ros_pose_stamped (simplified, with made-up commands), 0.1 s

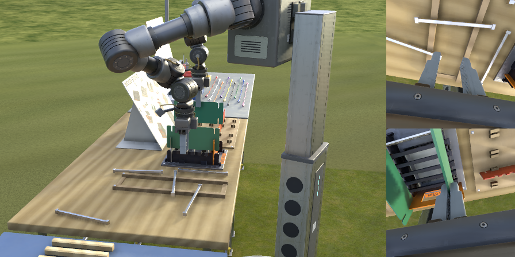R 362 -45 211, 0 0 -100, 35 -94 0, 2. L 226 299 147, 0 0 -100, 35 -94 0, 33. Base. Camera -553 1608 708, 47 -83 -31, -87 -50 1
right_pose: {position: {x: 0.3622, y: -0.0449, z: 0.2107}, orientation: {x: 0.984, y: 0.178, z: 0.000, w: 0.001}}
right_gripper: {position: 0.0024}
left_pose: {position: {x: 0.2260, y: 0.2995, z: 0.1465}, orientation: {x: 0.984, y: 0.178, z: 0.000, w: 0.000}}
left_gripper: {position: 0.0331}
base: {forward: 0.0000, left: 0.0000, turn_left: 0.000}

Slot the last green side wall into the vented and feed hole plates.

right_pose: {position: {x: 0.3621, y: -0.0443, z: 0.2094}, orientation: {x: 0.984, y: 0.177, z: 0.000, w: 0.001}}
right_gripper: {position: 0.0004}
left_pose: {position: {x: 0.2258, y: 0.2998, z: 0.1465}, orientation: {x: 0.984, y: 0.178, z: 0.000, w: 0.000}}
